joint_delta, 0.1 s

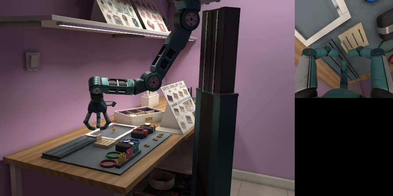R joints 3 25 70 -40 -102 -83, 496 -91 85, -1 0 -100, 28 96 0, 26, tips 0 -22 137, 18 10 137, -18 11 136. Torso joints 771. Base. Camera 783 1263 489, -37 -91 -17, -93 37 2

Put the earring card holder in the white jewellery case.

R500499475505522519499t500501500i500500500m500500501 B500500500
